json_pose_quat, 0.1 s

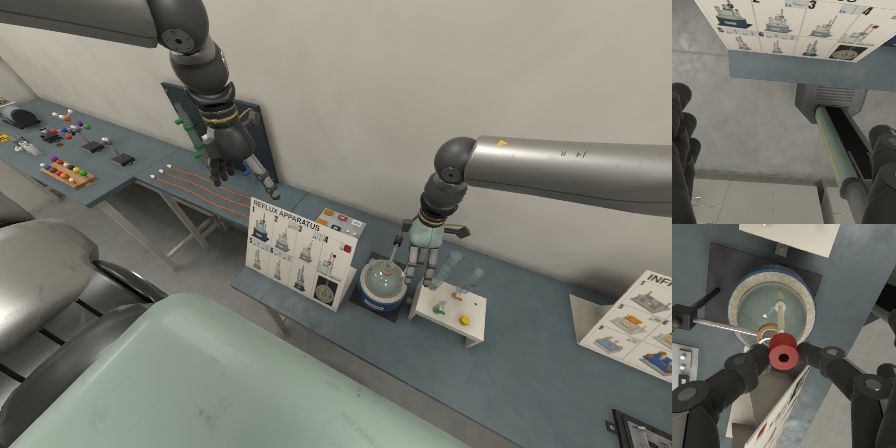R 513 -16 299, -4 -1 -100, -94 -33 4, 17, tips 0 -18 144, 23 81 144, 0 16 146, -23 81 144. L 399 394 488, 0 0 -100, 0 -100 0, 126, tips 0 76 145, 23 -74 147, 0 -74 147, -23 -74 147. Base. Camera 125 35 830, 57 27 -77, 43 -90 0
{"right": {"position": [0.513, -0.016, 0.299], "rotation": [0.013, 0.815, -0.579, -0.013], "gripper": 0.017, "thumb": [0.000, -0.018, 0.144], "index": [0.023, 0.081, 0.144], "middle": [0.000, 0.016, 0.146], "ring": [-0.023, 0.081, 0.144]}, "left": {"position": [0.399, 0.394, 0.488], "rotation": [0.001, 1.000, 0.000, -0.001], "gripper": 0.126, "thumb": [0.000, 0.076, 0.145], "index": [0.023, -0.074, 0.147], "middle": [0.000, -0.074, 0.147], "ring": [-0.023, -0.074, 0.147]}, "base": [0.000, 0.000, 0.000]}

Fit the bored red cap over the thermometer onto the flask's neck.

{"right": {"position": [0.517, -0.015, 0.286], "rotation": [0.010, 0.815, -0.579, -0.011], "gripper": 0.002, "thumb": [0.000, -0.006, 0.140], "index": [0.023, 0.077, 0.145], "middle": [0.000, -0.002, 0.138], "ring": [-0.023, 0.077, 0.145]}}
